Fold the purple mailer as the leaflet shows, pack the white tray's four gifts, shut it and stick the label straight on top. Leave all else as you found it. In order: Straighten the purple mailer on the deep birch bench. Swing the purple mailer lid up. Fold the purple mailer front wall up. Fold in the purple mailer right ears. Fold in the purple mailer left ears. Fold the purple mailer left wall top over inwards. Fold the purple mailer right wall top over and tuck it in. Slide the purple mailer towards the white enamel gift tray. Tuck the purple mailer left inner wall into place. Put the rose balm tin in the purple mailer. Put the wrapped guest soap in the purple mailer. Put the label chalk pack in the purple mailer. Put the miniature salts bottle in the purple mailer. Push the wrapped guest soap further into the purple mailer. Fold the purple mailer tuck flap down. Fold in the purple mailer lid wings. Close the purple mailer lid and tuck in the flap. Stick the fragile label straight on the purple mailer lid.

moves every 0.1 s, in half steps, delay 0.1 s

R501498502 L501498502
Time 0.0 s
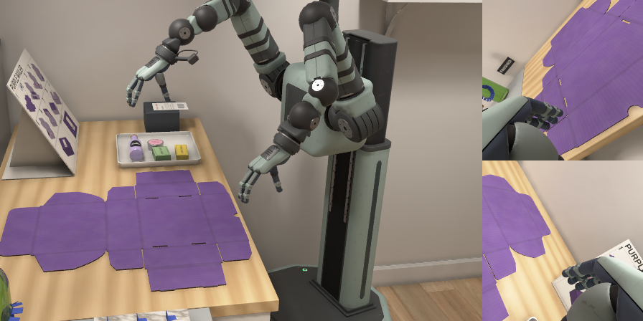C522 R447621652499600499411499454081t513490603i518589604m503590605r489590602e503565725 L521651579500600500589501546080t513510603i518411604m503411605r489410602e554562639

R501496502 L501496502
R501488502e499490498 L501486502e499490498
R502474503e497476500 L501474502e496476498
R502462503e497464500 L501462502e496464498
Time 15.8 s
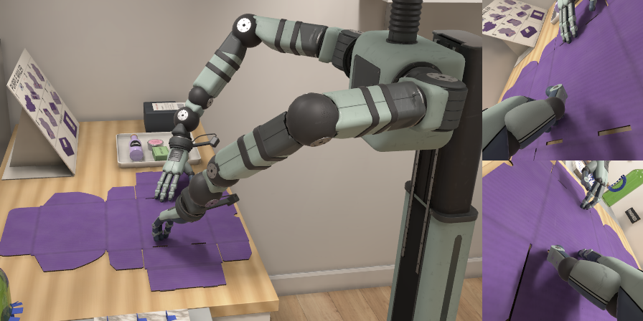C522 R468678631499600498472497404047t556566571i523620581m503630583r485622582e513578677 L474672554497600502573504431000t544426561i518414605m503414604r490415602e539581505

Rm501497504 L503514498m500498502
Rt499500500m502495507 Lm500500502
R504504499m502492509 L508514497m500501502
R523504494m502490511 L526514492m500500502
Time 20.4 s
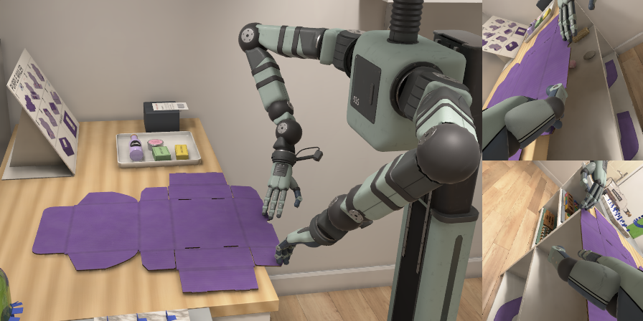C522 R536679613499600498471498404046t556566570i522621581m504628586r485621582e518585685 L542674536498600502572503431000t545426561i518414605m506422607r490415602e586580470

R509500499 L513502498499498498500
R519500496500496500500 L529502496499496498500r499504501
R528500495500494500500 L543502494499494498500
R533500494500494500500 L549500493502494499500r501504501
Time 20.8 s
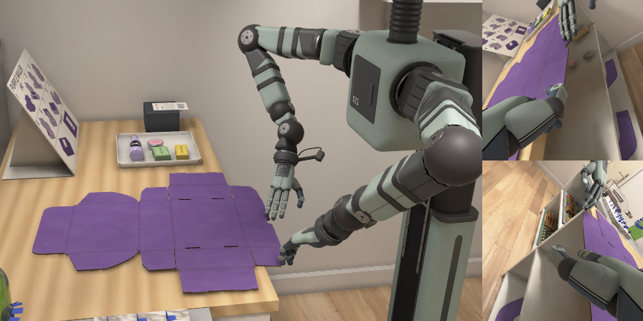C522 R539680613500600498473498404046t556566571i522621581m504629586r485622581e517587685 L547675536498600501574502433000t545426561i518414605m506422607r489418603e591582469

R531498493500494500500r500500501 L548498495500494500500r501499500
R531498493500494500500 L547498497500494500500r501497499
R530500494500494500500 L544500496500494500500r500497499
R530500494500494500500 L544498496500494500500
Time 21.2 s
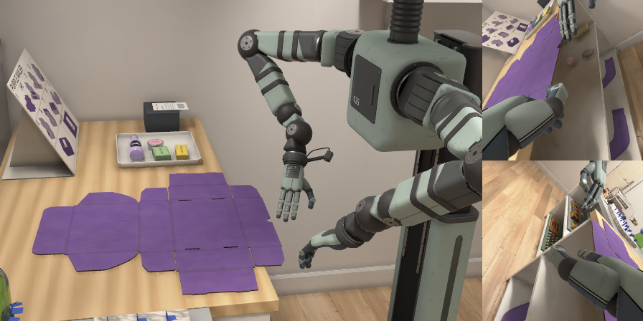C522 R545680611500600498478498403046t556566571i522621581m504629586r485622582e517590684 L557675534498600502577503436000t545425561i518414605m506422607r490416602e609586468

R524500495 L536498499
R513500498 L520498501
hold
R498500501t499500500
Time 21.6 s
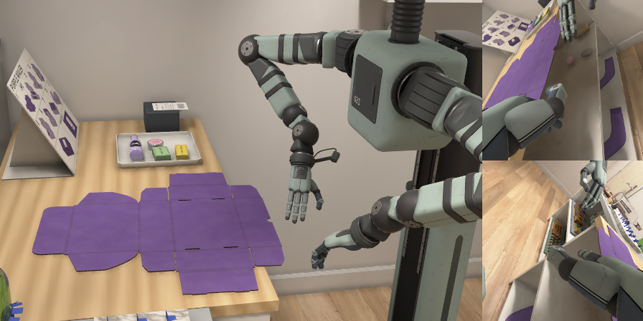C522 R549679610500600498479498402046t556566571i522621581m504629586r485622582e517593683 L562675534498600502578502437000t544425561i518414605m506422607r489416602e623592471

hold
hold
hold
R504500502t501500500
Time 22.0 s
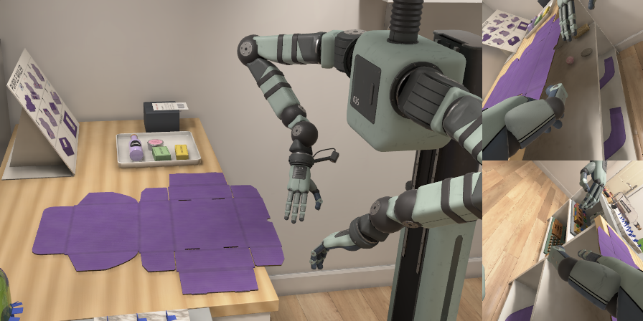C522 R548679610500600498479498402046t555566570i522621581m504629586r485622582e517593683 L561675534498600502578502437000t545426561i518414605m506422607r489416602e623592471

R502500503
hold
hold
hold
R482480498 L476478497
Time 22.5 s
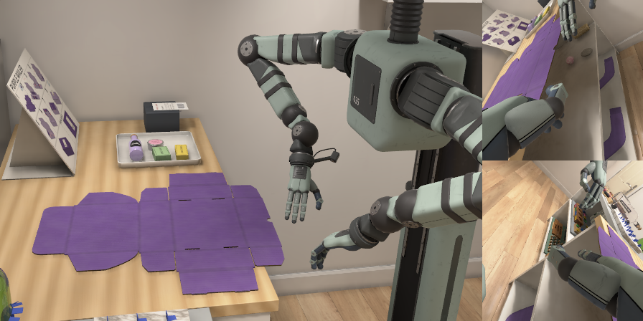C522 R549680610500600498479498402046t556566571i522621581m504629586r485622582e517593683 L561675534498600502578502437000t545426561i518414605m506422607r489416602e623592471

R459462497 L449460497
R442466504 L430464505500502500500
R437480515500502500500e507436510 L426480516500504500500t499500500e347436488
R428488524500504500500e515446518 L417488524500506500500e344444505
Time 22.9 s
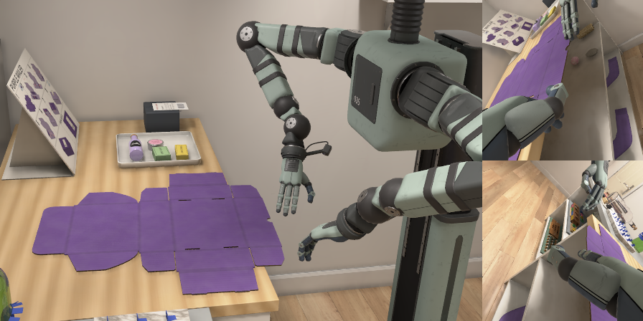C522 R539674610500600498479498402046t556566571i522621581m504629586r485622582e516578683 L550669534498600502577502437000t544425561i518414605m506422607r489416602e601582468

R418490529500506500500e517450517 L405490532500506500500t501500500e348454524
R408490533501508502500e516454516 L392490534500506500500e355458541
R402492535501508502500 L386490536500506500500e372468551
R401492536500508500500t499500500 L387492533500508500500
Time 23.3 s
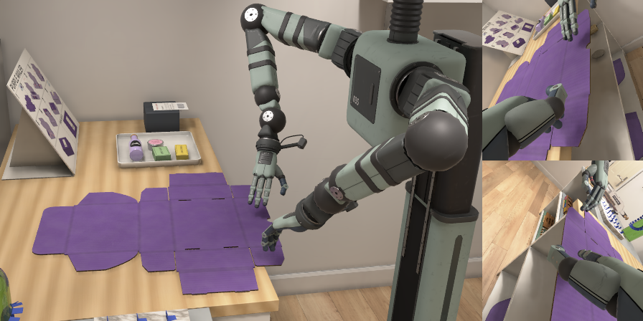C522 R521671616499600498474498403046t556566571i522621581m504629586r485622582e520569687 L529667540499600502575502433000t545425561i518414605m506422607r489416602e571573476

R402492535500508500500 L387492533500508500500
R401492533500506500500 L387490533501508502500
R401492533501506502500 L387490533500508503500
R413492529501506502500 L400492529
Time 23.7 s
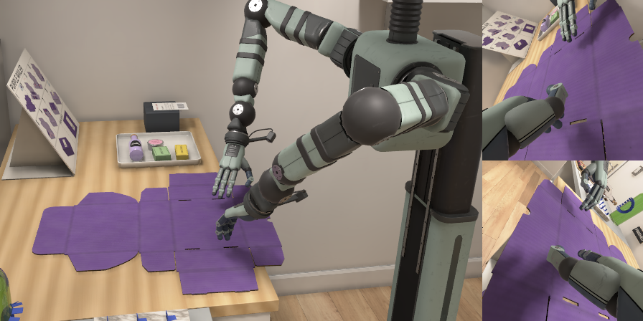C522 R499670624500600498470498405046t556566571i522621581m504629586r485622582e521565687 L504665548499600502571502429000t545425561i518414605m506422607r489416602e553571489

R450494516t501499500 L443494516500502500500
R488498504500502500500 L485496503
hold
hold
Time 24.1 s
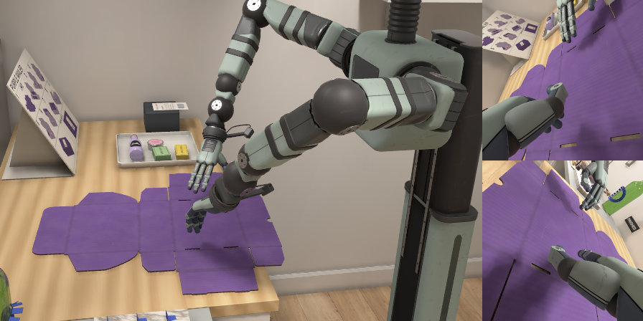C522 R490669627500600498467498406046t556566571i522621581m504629586r485622582e521565686 L493664551499600502569502428000t545425561i518414605m506422607r489416602e548571493

Lt499500500
hold
R499500498 L500502497
hold
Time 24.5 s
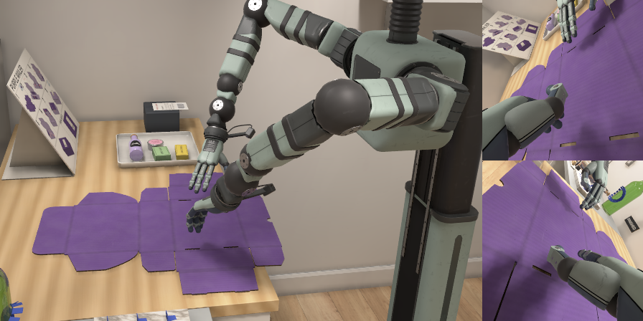C522 R490669627499600498467498406047t556565571i522621581m504629586r485622582e521565686 L493664550499600502569502428000t544425561i518414605m506422607r489416602e548571493

R502498499
hold
hold
Rt499501500 Lt500501501m498495499
Lm498493498
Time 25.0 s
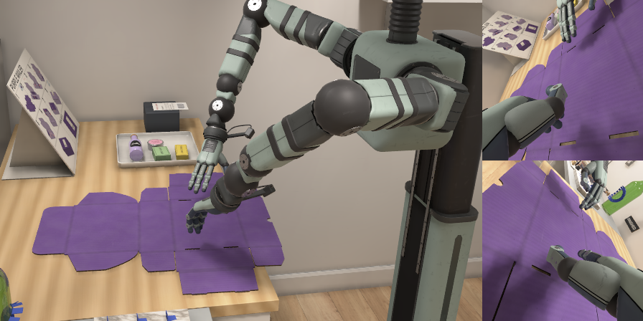C522 R490669627499600498467498406047t556565571i522621581m504629586r485622582e520565686 L493664550499600502569502428000t544426561i518414605m506421607r489416602e548571493

Lm498493498
Lm499496499
hold
hold
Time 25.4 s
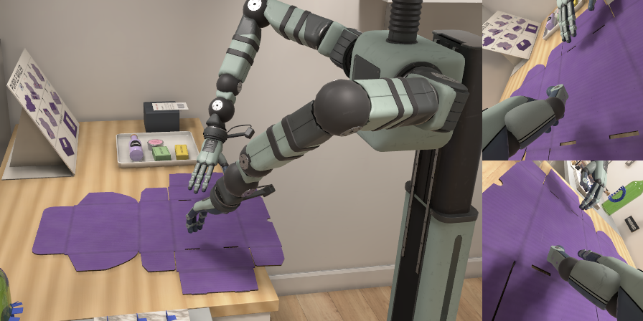C522 R490669627499600498467498406046t556566571i522621581m504629586r485622582e520565686 L493664550499600502569502428000t544426562i518414605m504414605r489416602e548571493

hold
Rt501499500
hold
Lt500500499
hold
Lt499500499
hold
Lt501500500
hold
L503498500
Lt500499500
hold
Rt499501500
hold
R500512500 L500510500
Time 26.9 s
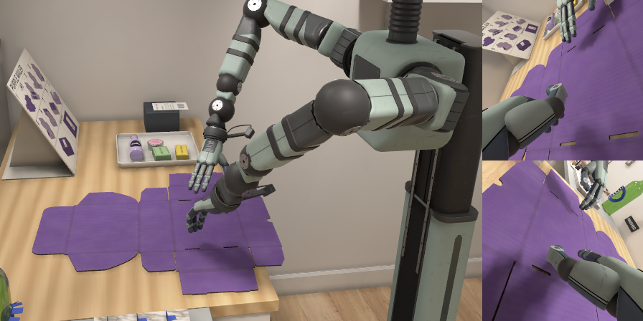C522 R490669627499600498467498406046t556566571i522621581m504629586r485622582e520565686 L493664550499600502569502428000t545425561i518414605m504414605r489416602e548571493

R498532501 L497532502
R497542502 L495544503e484540512
R498538501 L495538503
R502532499 L500530503
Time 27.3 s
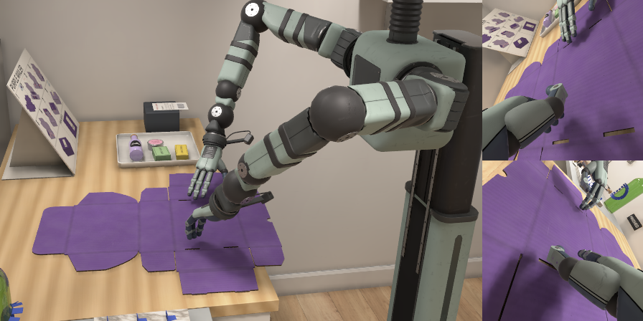C522 R489676627499600498467498406046t556566571i522621581m504629586r485622582e518571684 L492671551499600502569502428000t544425561i518414605m504414605r489416602e546577494

R503528500t501499500 L504528499
R504522502m499499502 L508528497m499497501
Ri501501499m500496506r500500499 Lt500501500
R500514500i502502497m500493509r501501498 Li500502501m501500502
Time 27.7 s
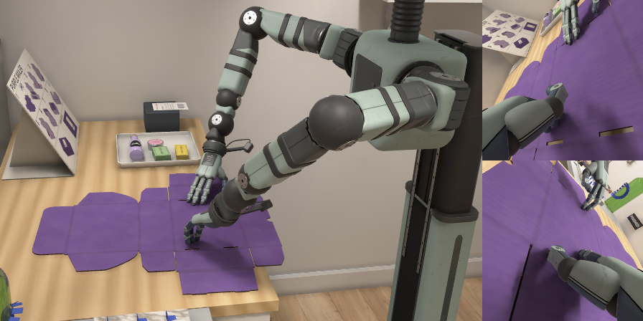C522 R489680627498600496467496406049t556566571i522622580m503633581r485623580e517574684 L492673551496600503569505428000t544425561i517414605m503415604r489416602e546579494

Ri503503495m501490511 L505524497i500505502m501501503
Ri502503495m501492510r502498502 Li500506502m502503503
R509510499i501503495m501492509r501496505 L514524492i500503501m502503503
R519510492508496497500i499501498m501491510r500497504 L532524487494498492500t500499500i501500500m502503503
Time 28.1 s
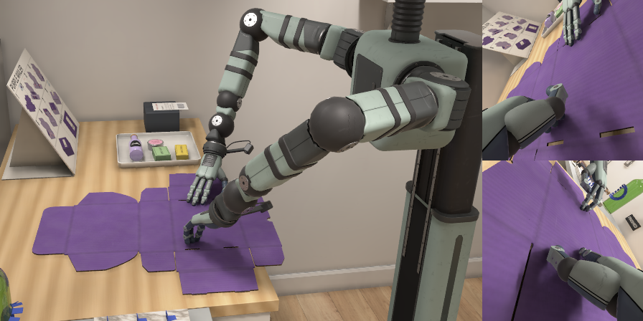C522 R489680627497600495467494406050t556565571i524624578m504633581r486623579e517575684 L491673552495600504569507428000t544426561i518417606m503417604r489416602e546579494

R528508488i499500500m501494507r499496506 L546524482i500496499m501502503
R534510486508494494500i499500501m504499502r500496506e494498487 L553524482495498489500i500494498m502504503
R537510486510492493500m511502497r500495505e491500484 L556522482495498489500i500494498m504509503
R537510486511492495500t499501500i499499501m511504494r502496504e490498483 L558522481496498491500i501494498m505514503
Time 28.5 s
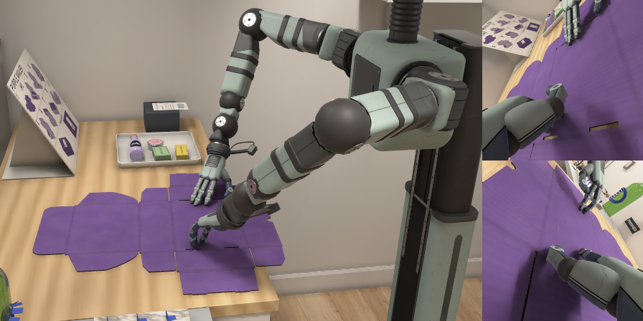C522 R493680625496600494468493405050t557565571i523623579m499632582r483622582e518575685 L497673549494600504572507431005t544425561i517412605m501404604r489416602e551579489

R534508486509492496500i499498503m511503494r505498502 L553520482494498492500i501494498m505515503
R534508486508490494500m508503494r508497503 L552520483493498490500i501497499
R532508487i500497504m502503495r511496504 L552520483495498489500i500504501m504514503
R532508487507492495500i502499501m494503495r511494506 L552520483495498489500t501500500i499506502
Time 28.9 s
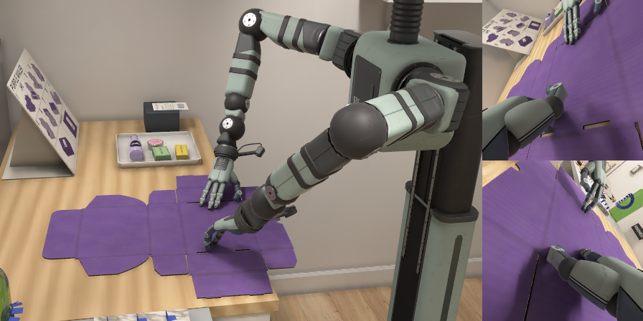C522 R499680621498600496472495404050t556566571i522623579m512635577r486624579e517575683 L506673546494600504574507433006t544425561i518408603m504405604r489416602e556578485

R527508490t499500499i503501498m492499502r509492509 L544520486495498489500t500500499
R519508496i504503495m494496506r504492509 L529520489t500500499i499504501
Rt501499500i504503495m497497505r498491509 Li500506502
Ri503503495m498498503r494491510 L511520495i500506502
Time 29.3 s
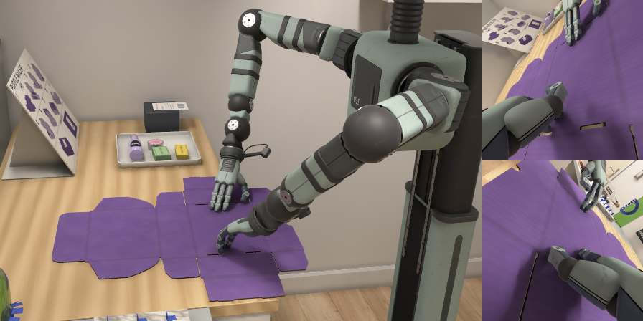C522 R502680619497600495474495404049t555566570i525623578m504633580r489623581e517575683 L511673545494600504575507434003t545425560i517413605m506405604r489416602e559578482

Ri500502498m498500501r491490509 Li500506502
R507510503508496497500i498500500m498499501r491490509 L515520494i500506502
R507510500508496497500i497498502m500499500r490494505 L524520493493500490500
R509510499507496495500i498496505m503501499r493493506 L533520491494498492500
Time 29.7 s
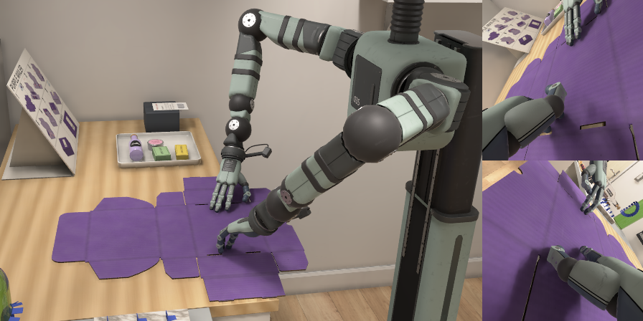C522 R503680619497600495476494403050t556565571i524623577m500633581r482622582e516575683 L511673545494600504575507435003t545425560i517414605m506404604r489416602e559578482

R512510496508496494500m507503496r497493506 L536520489494496492500i501505502m502514503
R514508495508496494500i499498503m509503495r502494507 L536520489i502502501m503513503
R514508495508494494500i500497504m508501497r509494507 L536520489495498489500i503498500
R514508495i500495505m500498503r511494508 L532520490495498489500i503495498m503513503
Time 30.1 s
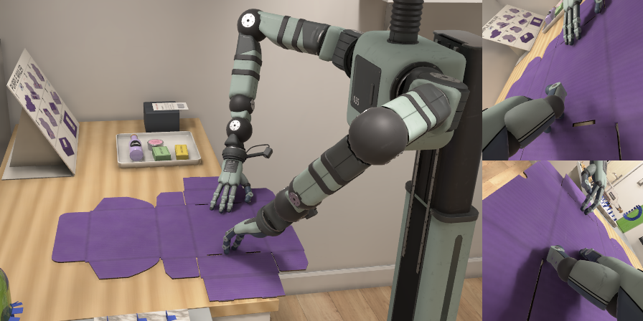C522 R504680618497600495478494403050t556565571i522622580m508635578r478621581e516575682 L515674544494600504577507437004t545425560i518414605m507404604r489416602e562579480

Ri501494506m496497504r511493508 Li502494498
Ri502494507m494498503r511492508 Li501499499
Ri504495506m492500500r511494506 Li499505502
Rt499501500i505496505m490502496r511495505 Li497511503
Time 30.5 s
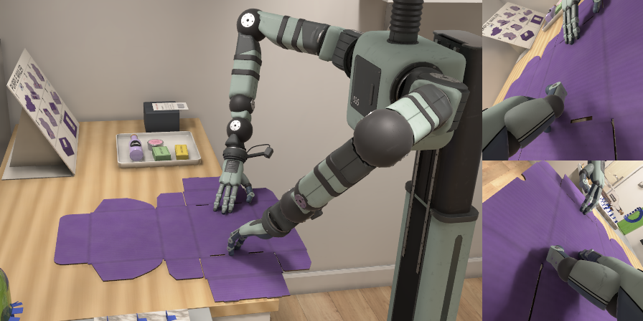C522 R505680617498600494479494402048t556565571i521620583m506632582r486621583e516575682 L517674543494600504578507438008t545425560i520409603m508402603r489415602e563579480

R511514505i506496503m490503494r508495504 L518518497i495509503
R515512504508496497500i507500500m494503494r503497503 L523518498t501500500i495511503e495510503
R521512505i507503495m500504494r498498502 L529518499496500491500e497510502
R522510507510494498500i506503495m504501499r494497502 L533518499i499512503m503514504
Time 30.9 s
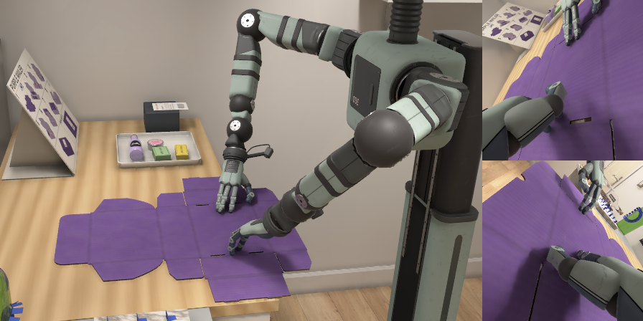C522 R506680618498600494479494402049t555566571i525621580m498634579r489623581e516575682 L518674544494600504579507439004t546425560i514414605m507403604r489416602e564580479

R516508506i502504495m505498503r492496503 L529518496i503507502m503513503
R511508505t501499500i497504494m504496506r492493506 L522520497i506503501m503512503
Ri493504494m504495507r494493508 Li507499500m503512503
Ri491504494m506491511r497496506 Lt499500500i508499500m503513503
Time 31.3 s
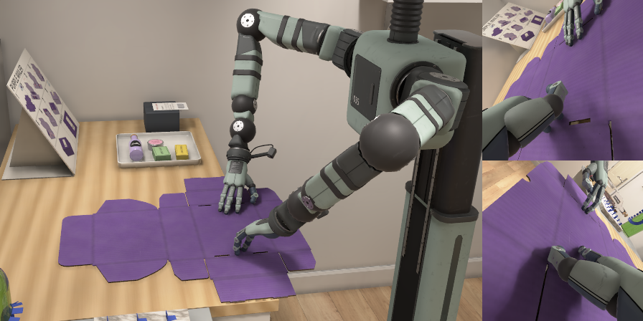C522 R508680618498600496481496402051t556566571i525624576m501634579r482623579e516575682 L520674544494600504579507439004t546425560i517414605m509403604r489416602e565580478

Ri497500500m508490512r500496505 Li507501500m503513503
R503490505i501498503m509489512r504494507 L514496500i504501500
R505458507i503496506m510489512r507495506 L514454500t499500499i499502500
R509452496500504497500i502495506m506489511r508503497 L507436503507494485500i493503501
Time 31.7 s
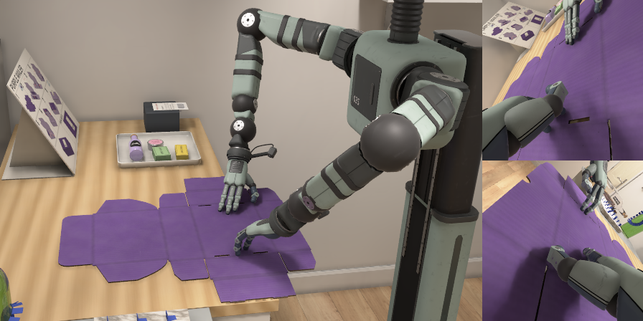C522 R508678618498600496481496402048t556565571i521625576m508628586r484619585e517571683 L522672543497600503579505439001t545425560i524413605m511410606r489416602e566576478

R516474471489510498500m498496504r504505495 L503456508532480473500t501500500i494501501m501503501
R522500455482514498500m494504497r498504495 L500482510550472463500i496500500
R520510449478516501500m493507493r496503496 L491488509554468459500
R518510448478518501500r497500499e495558503 L483482507556468461500t500500501
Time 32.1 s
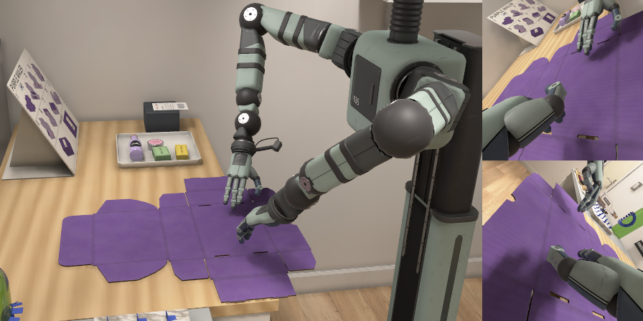C522 R511674611499599488474488404045t556565571i522620581m507625590r488621582e517575684 L522664546514595529588502452000t545425559i519416606m511416608r489416602e570575476

R521510451477518499500m498503496r498500500 L479476505557466460500i499497499
R523510452476518500500t499501500m499505495 L475468503557466460500t499500501
R523512452477516502500 L469464497556468461500
R521512451477516502500 L461462490556468461500i498498499
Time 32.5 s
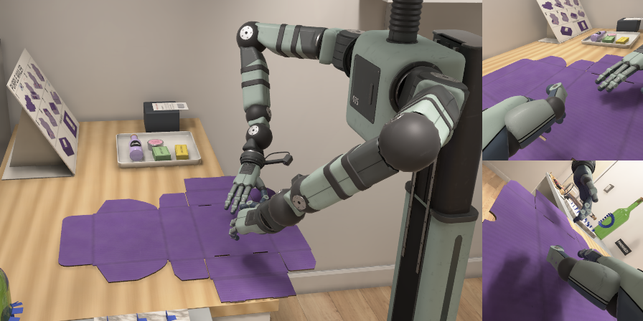C522 R515676600496596472461472412046t556566571i522620581m504629586r485622582e516589683 L517657548526568569596490473000t545425561i519416606m511416608r489416602e573580474

R520512449476518500500m500499501 L454460483556466461500
R521512451476518500500 L448458475557466460500
R521510451478516501500 L444456469557466460500
R518514463483512500500t501499500 L439458462556466461500
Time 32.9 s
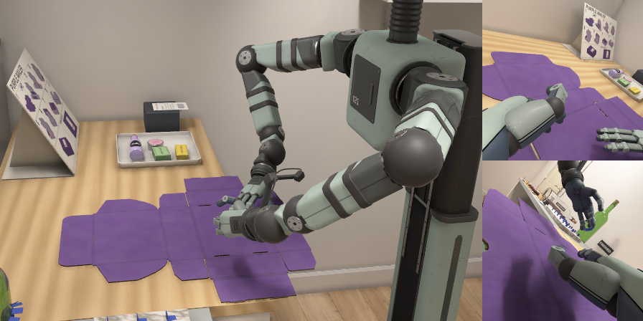C522 R519679588491589455450457425045t555566571i522620581m504629586r485622582e517605677 L505646543518521596594467489000t545425561i519416606m511417608r489416602e574587474

R509522481491508501500 L433460454556466461500
R505526497 L430464446557466460500
R503526500498500501500 L429468440557466460500
R498526501497500507500 L426474433557466460500e495552513
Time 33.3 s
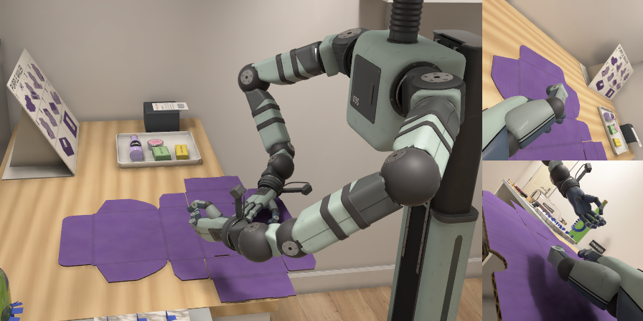C522 R520683585489587452448454428046t556566571i522620581m504629586r485622582e519612674 L491638534498483598585447493000t545425561i519416606m511417608r489416602e574596475

R496522501495500518500 L424480424556466458500e494554516
R493516500494500526500t498500500 L424486417556468458500
R493512500494500529500t498499500 L425494411556466461500
R490510500495500531500t500497502 L442510431544472469500
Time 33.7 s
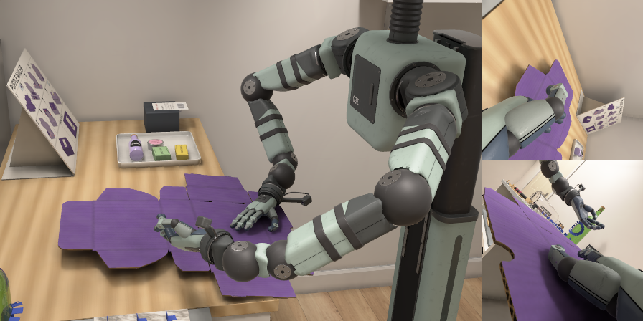C522 R519687584476582448456443430046t555566570i522620581m504629586r485623581e522620672 L472633513461448576567427484000t545425561i519416606m511417608r489416602e572606479

R490510500495500531500t501495502r500500499 L471532466523486484500
R490508500495500531500t501494503r500500499 L493546493
R490508500496500530500t501494502 L501552504
R491506501496500522500t500496501r499497503 L502540503
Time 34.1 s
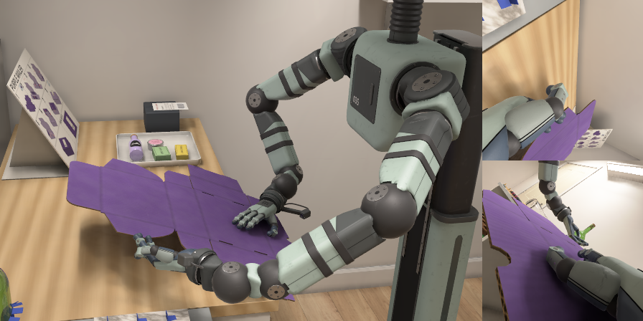C522 R516688584459573445470432433050t556562571i522620581m504629586r486624579e525626669 L468642508453444568562424480000t545425561i519416606m511417608r489416602e569615485

R496504501498500511500t499500499r499495506 L502518503
hold
Rt500501499r499497505
Rr499496505
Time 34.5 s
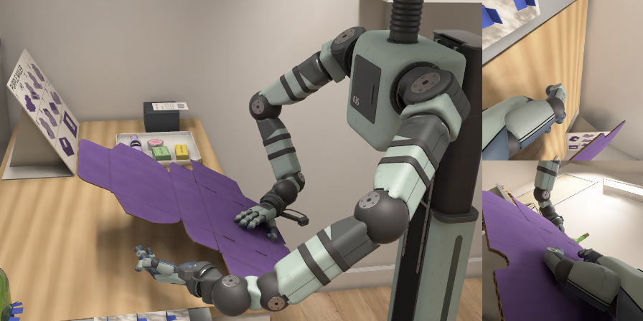C522 R516688584456570444473430434050t555562569i522620581m504629586r485622581e526628668 L468644509453444568563425481000t545425561i519416606m511417608r489416602e568617486

Rr499496506
Rr499495506
Rr499496504 L500498503
Rt499499502r499503496
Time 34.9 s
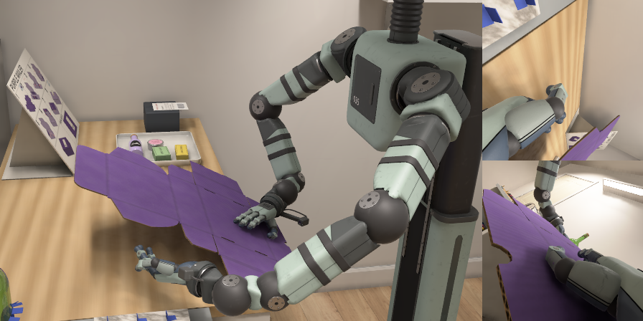C522 R516688584456570444474430434049t556562568i522620581m504629586r485621583e526628668 L468644509453444568563424481000t545425561i519416606m511417608r489416602e568616486

L500498503
hold
Rt499500501r500504495
Rt499502500r501504494 L502498506
